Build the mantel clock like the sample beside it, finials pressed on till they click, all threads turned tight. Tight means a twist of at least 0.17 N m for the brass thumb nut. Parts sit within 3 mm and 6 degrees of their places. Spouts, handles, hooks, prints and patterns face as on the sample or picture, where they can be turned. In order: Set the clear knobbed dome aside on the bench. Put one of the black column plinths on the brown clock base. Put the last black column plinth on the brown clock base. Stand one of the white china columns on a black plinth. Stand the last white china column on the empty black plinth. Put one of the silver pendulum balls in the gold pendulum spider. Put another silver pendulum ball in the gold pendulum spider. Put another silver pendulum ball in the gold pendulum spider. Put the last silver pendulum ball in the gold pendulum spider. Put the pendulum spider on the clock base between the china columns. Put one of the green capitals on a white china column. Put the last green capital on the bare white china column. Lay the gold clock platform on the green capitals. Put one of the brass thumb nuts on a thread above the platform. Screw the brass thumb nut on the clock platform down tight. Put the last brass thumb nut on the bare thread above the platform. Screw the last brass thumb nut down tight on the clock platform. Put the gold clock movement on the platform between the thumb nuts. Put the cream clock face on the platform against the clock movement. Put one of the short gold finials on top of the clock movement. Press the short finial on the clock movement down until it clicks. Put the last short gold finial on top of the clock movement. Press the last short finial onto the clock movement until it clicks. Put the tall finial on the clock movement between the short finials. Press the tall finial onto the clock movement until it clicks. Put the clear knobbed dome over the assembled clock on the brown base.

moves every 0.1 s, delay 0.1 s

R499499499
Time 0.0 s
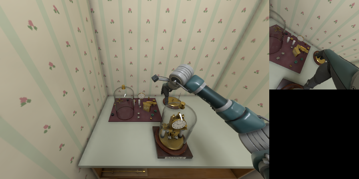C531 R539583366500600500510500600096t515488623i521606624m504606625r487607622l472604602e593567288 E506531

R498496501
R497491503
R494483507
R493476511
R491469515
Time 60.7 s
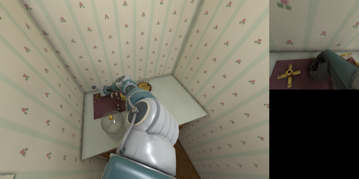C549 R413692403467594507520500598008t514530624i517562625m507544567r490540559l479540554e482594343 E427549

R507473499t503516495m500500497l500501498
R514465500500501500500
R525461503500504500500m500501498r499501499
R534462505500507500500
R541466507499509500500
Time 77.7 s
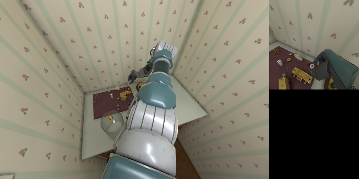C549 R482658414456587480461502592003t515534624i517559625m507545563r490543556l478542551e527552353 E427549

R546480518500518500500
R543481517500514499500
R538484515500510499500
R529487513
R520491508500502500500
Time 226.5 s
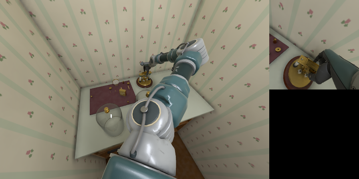C549 R519640429499600499466500594024t514519624i514573625m506545562r490543556l478542551e552546340 E427549

R499504498
R499504498
R499504498
hold
R499499499500500500500
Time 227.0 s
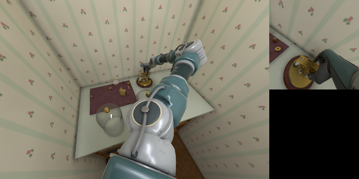C549 R519642430499600500467500594024t514519624i514573625m506545562r490543556l478542551e552548341 E427549

R499499498
hold
hold
hold
hold
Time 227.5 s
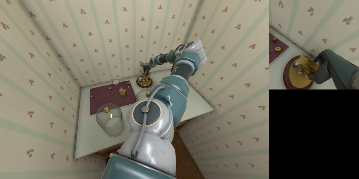C549 R519642430499600500467500594025t514519624i514573625m506545562r490543556l478542551e552548341 E427549

Rt502525494i504476494
Rt501511498i502490498
Rt500499500i500501500
hold
Rt500498500i500501500
Rt500498500i500501500
Rt500495500i500504500m500500501
Ri500506500m500499505r500500503l500500503
Rt501498500i501504500m500498507r500499504l501498505
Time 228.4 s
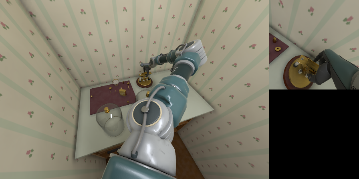C549 R519642429499600500466500594030t514515624i514576625m506545563r490543556l478542551e552548340 E427549

Ri501501500m500498508r500498507l501497506
Rm500500506l501499503
Rm500501504r500500503l500500502
Rm500501503r500500502l500500502
R499499497r500500502
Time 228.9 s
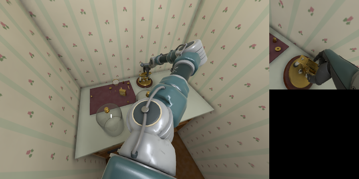C549 R519642429499600500466500594033t515513624i515580625m506543572r490541563l478540557e552548340 E427549

Rl501499502
Ri500501500r500499501
R499493498r500499501
R498486498
R494478498
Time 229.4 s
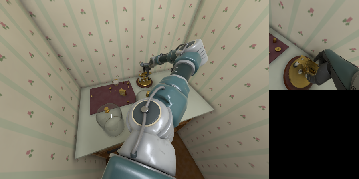C549 R519640429499600500466500594034t515513624i515581625m506544574r490540566l479539560e552547340 E427549

R488473497500499500500
R475482494500497499500
R460498492500494499500
R451513491500491500500
R451521492500489500500
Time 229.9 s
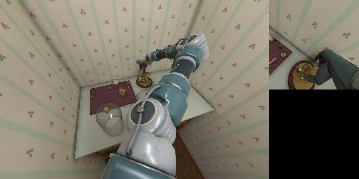C549 R507634427500600500461500592034t515513624i515581625m506544574r490540566l479539560e550542341 E427549

R454526492500489500500
R456528491500489500500
R458530491500489500500
R460532491500489500500
R465531493501492500500
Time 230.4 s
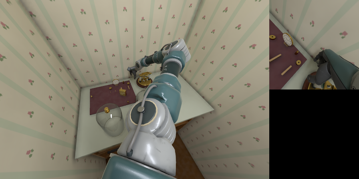C549 R485649424500600499444501583034t515513624i515581625m506544574r490540566l479539560e539550348 E427549

R472528494501494500500
R482523494
R490517495
R496509495
hold
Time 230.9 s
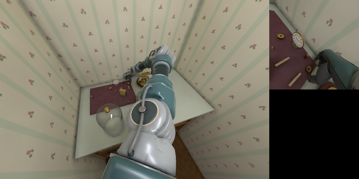C549 R475662422500600499438501578034t515513624i515581625m506544574r490540566l479539560e527557353 E427549

R500498496
hold
hold
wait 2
R499503495t500505500i500495500
R500509495501500499500
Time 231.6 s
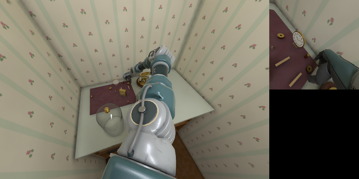C549 R475662422500600500438500578034t515513624i515581625m506544574r490540566l479539560e526558353 E427549

R499513495t500505500i500495500
R498511497501499500500t500504500i500496500
R499506497t500504500i500496500
Rt500502500
Rt501511498i501488498m500500498r500500498l500500498
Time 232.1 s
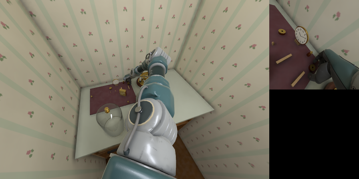C549 R475669422501600500437500578024t515520624i515574625m506544574r490540566l479539560e522561354 E427549

Rt500502500i500498500m501500500r500501500l500500499
Rt501512498i501489498m500500498r500500498l500500499
Rt499496501i499505501m500500501r500500501l500500501
Rt499502501i499498501
Rt500499500i500501500
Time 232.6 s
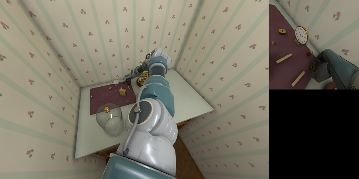C549 R475669422500600500437500578011t515528623i516565624m506543573r490540565l478539559e522561354 E427549

Rt501509498i501491498m500500498r500500499l501500499
Rt500502500i500498500m500500501r500500501l501500500
Rt500498501i499503501m500500501
Rt500504499i500497499m500500501r500500499
Rt501513497i502488497m500500497r500500497l500500498
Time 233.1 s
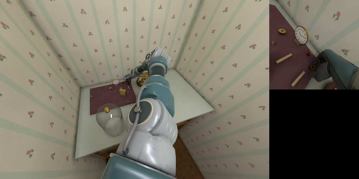C549 R475669422500600500437500578011t515528624i515566625m506543574r490540566l479539559e522561354 E427549

Rt501518495i502484495
Rt501515496m500500497r500500497l501500497
Rt501515496i502485496m500500497r500500497l501501497
Rm500500497
Rm500500497r500500497l500500498
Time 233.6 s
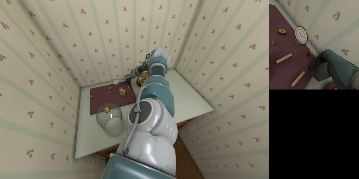C549 R475669422500600500437500578007t515531624i515564625m507543570r490540562l479539556e522561354 E427549

Rm500500497l500500498
Rm500500497r500501497l500500498
hold
Rt502515495m500500497r500501498l500501498
R499496497
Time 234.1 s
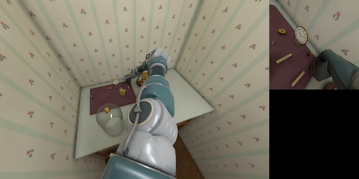C549 R475669422500600500437500578008t515531624i515564625m507543565r490541558l479540553e522561354 E427549

R499490497
R501482497500501500500i502485495m500501499r499501499l500501499
R510472498500502500500
R521465498500503500500
R530459499500505500500m500501500r500502499e536480488
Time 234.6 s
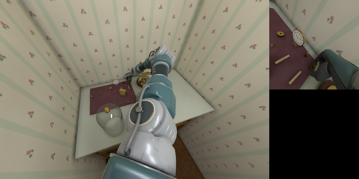C549 R478661422500600500438500579008t516531624i515564625m507544563r490542556l478541551e527558353 E427549

R535457499501507500500e537480485
R538457500501508500500
R539459500501508500500
R536464500500507500500
R532468501500505500500
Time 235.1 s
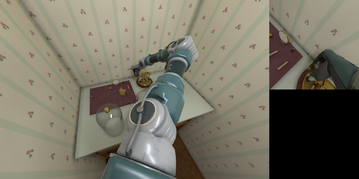C549 R496641424500600502449499586008t516531624i515564625m507545563r490543556l478542551e544546345 E427549

R524476501500503500500
R516483500
R507491499
hold
R499500498500500500500
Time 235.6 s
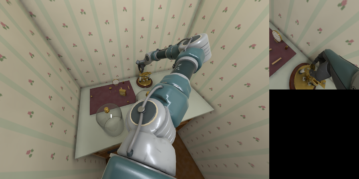C549 R506632426500600502452499588008t516531624i515564625m507545563r490543556l478542551e552542339 E427549

hold
hold
R499501499
R499503500500500501500
R499505500
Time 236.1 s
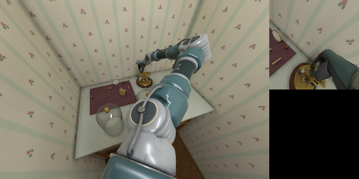C549 R506632426500600502452499588008t516531624i515564625m507545563r490543556l478542551e552542339 E427549

R499505500501500501500
R500505499
R499505499t500515496
R499505498
R499505498
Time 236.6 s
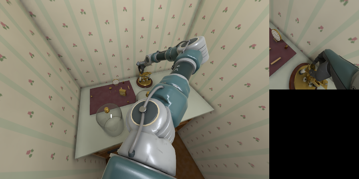C549 R506635426499600502452497587008t515531624i515564625m507545563r490543556l478542551e552544340 E427549

R500505498
R499505498
R499505498
R499505498
R499505498
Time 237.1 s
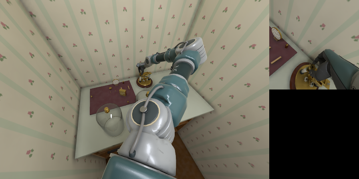C549 R506638426499600502452497587008t514531624i515564625m507545563r490543556l478542551e551546341 E427549

R499505499
R499506499
R499499498
hold
hold
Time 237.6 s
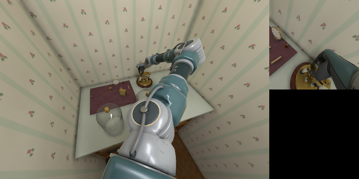C549 R506639427499600502452497587008t514531624i515564625m507545563r490543556l478542551e550547342 E427549

hold
Rt502516495
hold
Rt501515496m500500501r500500501
Rt500500499i500500499m500500502l500500501
Rt499495500i500505500m500500503r500499502l500499502
Rt495496500i504504500r500499502
Rt490500500i510500500m500500502r500499502l501499502
Rt486505500i513495500m500500502r500500502l501500502
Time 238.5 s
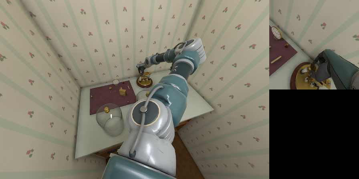C549 R506639426499600502452497587014t513527624i516567625m507545566r490542558l478541552e551546341 E427549

Rt488507500i511493500
Rt496509500i504492499m500500502r500500501
Rt506513499i497488497r500500501l500500501
Rt512517497i492484495
Rt516513498i493487496
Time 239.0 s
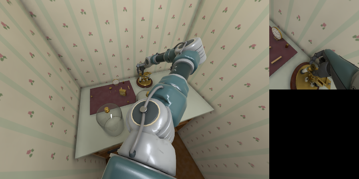C549 R506639426499600502452497588003t501533625i529558624m507545568r490542560l478541554e551546341 E427549

Rr500500501
Rt514512497i495488495m500500501
Rt512514496i494487494
Rt512516495l501500501
Rt512517494i494486493
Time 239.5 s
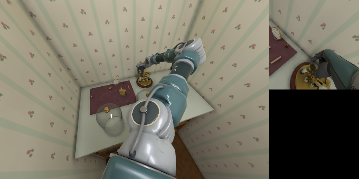C549 R506639427499600503452497587005t508532626i525559625m507545569r490542561l478541555e551546341 E427549

R500500498t511519493
Rt511520493i497484494
Ri499483494
Rt501500499i497501500
Rt499498499i498503500
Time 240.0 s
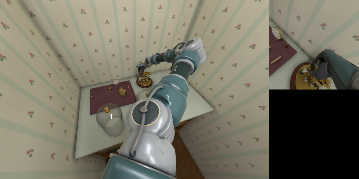C549 R506639426499600502452497587008t516530625i517563625m507545569r490542561l479540556e551546341 E427549

Rt499496499i499505500
Rt497497500i501503500
Rt491499500i507501500
Rt486504500i512496500
Rt485507500i513493500
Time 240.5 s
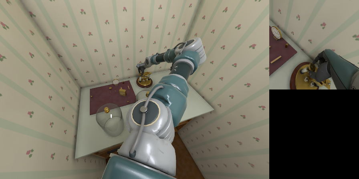C549 R506639426499600502452497587015t513526625i517568625m507545569r490542561l479540556e551546341 E427549

Rt492509500i508492500
Rt502512499i500490498
Rt510516497i494485495
Rt513518496i492483493
Rt515513498i493487495
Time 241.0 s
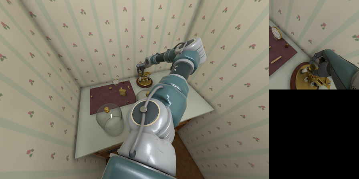C549 R506639426499600502452497588003t502534625i529559625m507545569r490542561l479540556e551546341 E427549

Rt513511498i493487495
Rt513512497i493487494
Rt514514496
Rt513516494i494486493
Rt513518493
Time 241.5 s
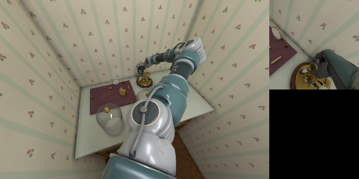C549 R506639427499600502452497587005t507532625i524560625m507545569r490542561l479540556e551546341 E427549

Rt512519493i496484493
Ri499483494
hold
Rt501499499i499502500
Rt500496499i499504500
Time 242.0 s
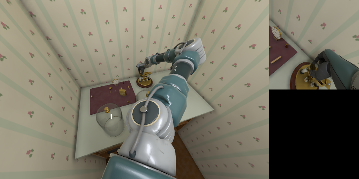C549 R506639426499600502452497587009t516530625i516564625m507545569r490542561l479540556e551546341 E427549

Rt499496500
Rt494498500i504502500
Rt488502500i510498500
Rt485507500i514495500
Rt489509500i511492500
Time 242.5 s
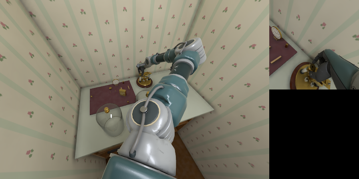C549 R506639426499600502452497587015t510526625i520567625m507545569r490542561l479540556e551546341 E427549

Rt497510500i503491499
Rt507514498i495487496
Rt512518497i491484494
R499500499t515513498i493487495
hold
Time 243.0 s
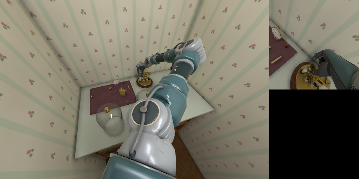C549 R506639426499600502452497588003t503534625i528559625m507545569r490542561l479540556e551546342 E427549

Rt514513497i495487495
Rt513514496i494486494
Rt514516494
Ri495485493
Rt513519493i496484493
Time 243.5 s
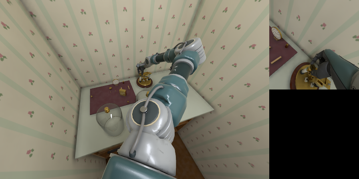C549 R506639427499600502452497587007t508531626i523561625m507545569r490542561l479540556e551546341 E427549

Rt511520493
Ri499483494
Rt502501499i497501500
Rt502498499i498504500
Rt501497499i499505499
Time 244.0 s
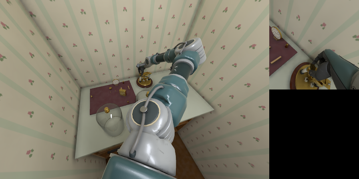C549 R506639426499600502452497587010t515529625i516564625m507545569r490542561l479540556e551546341 E427549

Rt497498500i502503500
Rt491500500i508500500
Rt486504500i513495500
Rt486508500i513493500
Rt493509500i506492499
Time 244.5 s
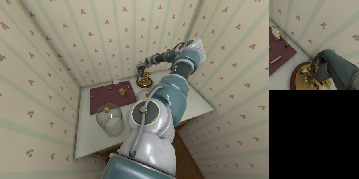C549 R506639426499600502452497587013t507527625i523566625m507545569r490542561l479540556e551546341 E427549

Rt504513499i498489498
Rt511517497i492484495
Rt513518496i492483494
Rt515513498i494487495
Rt514512498i494487495
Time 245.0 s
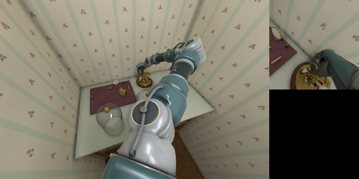C549 R506639427499600502452497588002t503535625i527559625m507545569r490542561l479540556e551546342 E427549

Rt514513496i494487494
Rt514515495
Rt514517494i495486493
Rt513518493i495485493
Rt512519493
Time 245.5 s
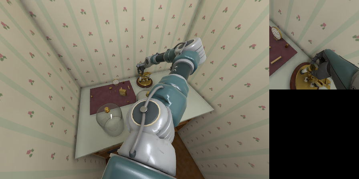C549 R506639427499600502452497587007t508531625i523561625m507545569r490542561l479540556e551546341 E427549

Rt511520493i498483494
hold
Rt503499500i497503500
Rt501496500i498505500
Rt499497500i500504500
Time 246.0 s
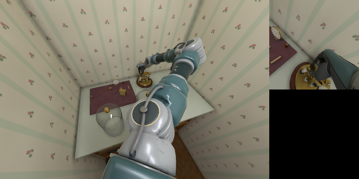C549 R506639426499600503452497587010t516529625i516564625m507545569r490542561l479540556e551546341 E427549

Rt493499500i505501500
Rt487503500i511497500
Rt485507499i514494499
Rt490508499i510493499
Rt500511499i502490498
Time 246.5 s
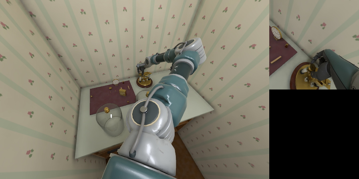C549 R506639426499600502452497587011t503529625i526565625m507545569r490542561l479540556e551546341 E427549

Rt508515499i494486497
Rt513518497i491483495
Rt515513498i493487495
hold
Rt515514497i495488495
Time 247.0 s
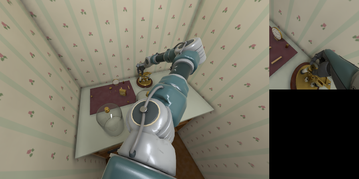C549 R506639427499600502452497587003t503534625i526558625m507545569r490542561l479540556e551546342 E427549

Rt514516495i494487494
Rt513517494
Rt512519493i495485493
Rt510520493
Rt509521493
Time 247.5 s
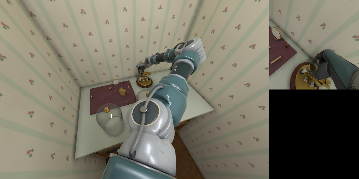C549 R506639427499600503452497587008t512530625i521562625m507545569r490542561l479540556e551546341 E427549

Ri500483494
Rt500500499i498501500
Rt498497499i497504500
Rt498496499i499505500
Rt494498500i503503500
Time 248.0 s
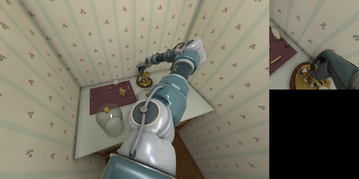C549 R506639426499600502452497587011t517529625i515565625m507545569r490542561l479540556e551546341 E427549

Rt489501500i510500500
Rt485505500i513495500
Rt487507500i512493500
Rt495509500i504491499
Rt505514499i496487497
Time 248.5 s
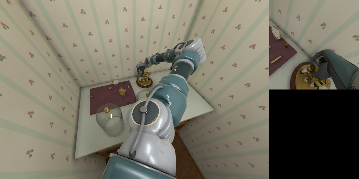C549 R506639426499600502452497587009t502530625i528563625m507545569r490542561l479540556e551546341 E427549

Rt512518497i492484495
Rt516513498i494487496
Ri494488495
Rt514512497
Rt513514496i494487494
